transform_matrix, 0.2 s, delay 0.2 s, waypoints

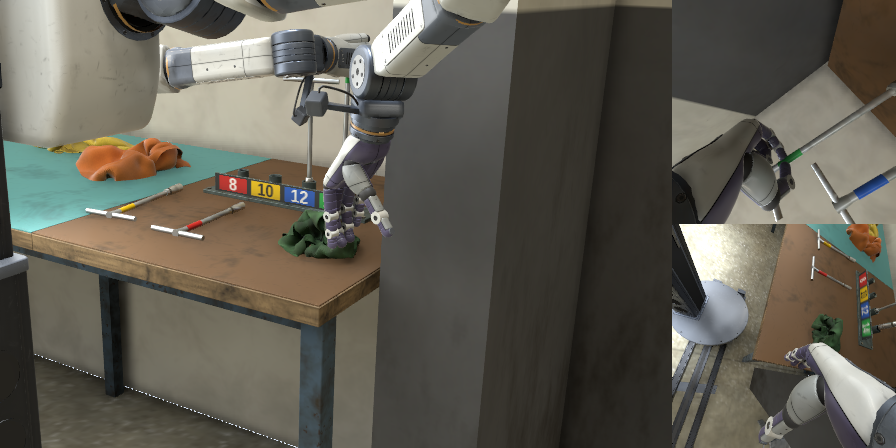R 287 -327 102, -13 -37 -92, 35 85 -39, 96, tips 15 -12 123, 21 106 124, 4 106 125, -13 107 122, -28 104 102. L 684 -85 283, 84 54 -7, -54 84 5, 0, tips 18 -36 106, 19 -54 108, 7 -45 63, -10 -43 56, -22 -41 51. Camera -650 -815 439, 83 47 -29, 50 -87 3
right matrix: -0.927 0.353 -0.130 0.287 0.376 0.851 -0.366 -0.327 -0.019 -0.388 -0.921 0.102; gripper: 0.096; thumb: 0.015 -0.012 0.123; index: 0.021 0.106 0.124; middle: 0.004 0.106 0.125; ring: -0.013 0.107 0.122; little: -0.028 0.104 0.102
left matrix: -0.089 -0.536 0.839 0.684 0.004 0.842 0.539 -0.085 -0.996 0.051 -0.073 0.283; gripper: 0.000; thumb: 0.018 -0.036 0.106; index: 0.019 -0.054 0.108; middle: 0.007 -0.045 0.063; ring: -0.010 -0.043 0.056; little: -0.022 -0.041 0.051

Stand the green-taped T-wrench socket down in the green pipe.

right matrix: -0.923 0.361 -0.131 0.287 0.383 0.849 -0.364 -0.327 -0.020 -0.386 -0.922 0.102
left matrix: -0.087 -0.537 0.839 0.683 0.001 0.842 0.539 -0.088 -0.996 0.047 -0.073 0.277; thumb: 0.019 -0.052 0.097; index: 0.023 -0.037 0.094; middle: 0.007 -0.045 0.062; little: -0.021 -0.041 0.052
